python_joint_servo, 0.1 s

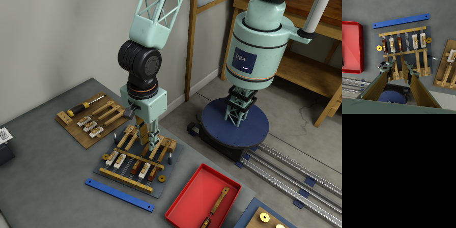R joints -1 51 95 1 34 -2, 867 21 109, 0 1 -100, 4 -100 -1, 27. Torso joints 148. Base. Camera 1207 422 785, -53 -46 -72, -66 75 1
arm.servo_j([-0.021, 0.889, 1.651, 0.017, 0.599, -0.036])
arm.gripper.move(0.027)
torso.move(0.148)
base.move(0.000, 0.000, 0.000)

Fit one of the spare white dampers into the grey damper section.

arm.servo_j([0.042, 0.890, 1.649, -0.004, 0.600, -0.072])
